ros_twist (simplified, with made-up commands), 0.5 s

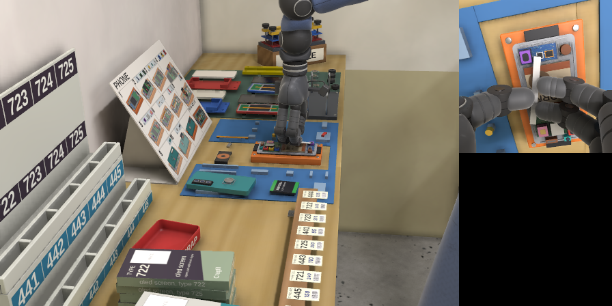R 768 -346 34, 0 1 -100, -35 94 0, 1, tips 0 -13 159, 15 11 160, -15 11 160. Camera -144 774 657, 65 -64 -41, -71 -70 -4

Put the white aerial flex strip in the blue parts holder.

twist: {linear: {x: -0.002, y: 0.001, z: 0.016}, angular: {x: 0.00, y: 0.00, z: 0.00}}
gripper: {position: 0.000}
thumb: {thumb_x: 0.000, thumb_y: 0.000, thumb_z: 0.000}
index: {index_x: 0.000, index_y: 0.000, index_z: 0.000}
middle: {middle_x: 0.000, middle_y: 0.000, middle_z: 0.000}
